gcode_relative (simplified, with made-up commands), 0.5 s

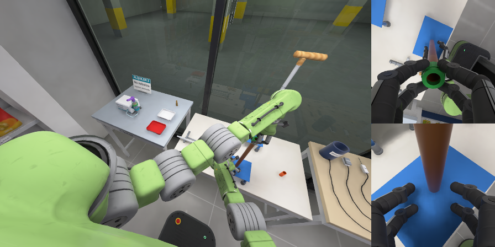R 567 -126 821, 47 -48 -74, -71 -71 0, 51, tips 19 -34 147, 18 33 147, -18 36 146, -18 -33 146. L 587 -147 1133, -2 0 -100, -93 -36 2, 10, tips 19 13 146, 18 -13 146, -18 -13 145, -18 14 146. Base. Camera 102 32 1674, 60 28 -75, 42 -91 0

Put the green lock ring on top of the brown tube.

T1 G91 G1 X0.0 Y0.0 Z0.0 A0.0 B0.0 C0.0 S51.9
T1 M100 (middle) 0.0 -1.2 0.5
T2 G91 G1 X-1.0 Y-0.9 Z-0.3 A-0.4 B-0.3 C-62.3 S0.0
